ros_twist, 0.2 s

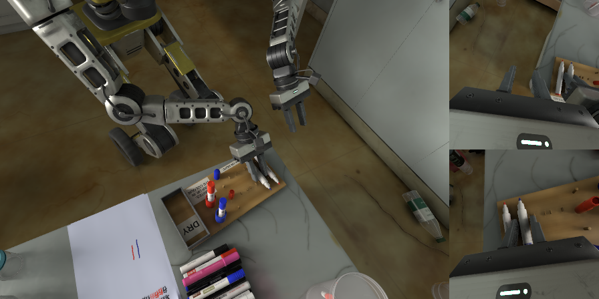R 522 0 26, 61 -13 -78, -21 -98 0, 25. L 513 170 109, 63 -10 -77, -16 -99 0, 34. Base. Camera 650 -323 670, -35 41 -85, 71 70 4

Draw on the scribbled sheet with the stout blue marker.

right_twist: {linear: {x: 0.000, y: 0.000, z: 0.000}, angular: {x: 0.00, y: 0.00, z: 0.00}}
right_gripper: {position: 0.000}
left_twist: {linear: {x: 0.000, y: 0.000, z: 0.000}, angular: {x: 0.00, y: 0.00, z: 0.00}}
left_gripper: {position: 0.034}
cmd_vel: {linear: {x: 0.000, y: 0.000}, angular: {z: 0.00}}
